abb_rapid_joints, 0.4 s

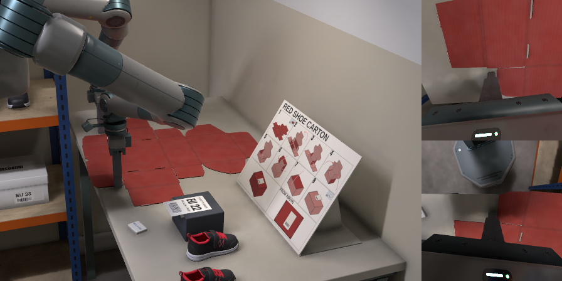R joints 58 11 -105 101 57 -81 121, 405 16 17, -3 -7 -100, 39 92 -8, 0. L joints 82 -12 135 90 102 39 -102, 548 420 16, 2 8 -100, -26 -96 -9, 0. Torso joints 886. Base. Camera -313 -1428 898, 54 73 -42, 81 -58 3
T_ROB_R: MoveAbsJ [58.3,11.0,-105.2,100.7,56.7,-81.2,120.8], vmax, fine, tool0;
T_ROB_R: g_MoveTo 0.0;
T_ROB_L: MoveAbsJ [82.4,-12.2,134.9,89.9,102.2,39.0,-101.6], vmax, fine, tool0;
T_ROB_L: g_MoveTo 0.0;
Set_torso [885.6];
Set_base [0.0,0.0,0.0];

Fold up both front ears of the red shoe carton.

T_ROB_R: MoveAbsJ [57.9,10.9,-105.4,100.0,56.4,-80.9,120.4], vmax, fine, tool0;
T_ROB_L: MoveAbsJ [81.8,-12.0,134.9,89.2,102.4,38.9,-101.4], vmax, fine, tool0;
T_ROB_L: g_MoveTo 0.1;
Set_base [-0.1,0.0,0.0];
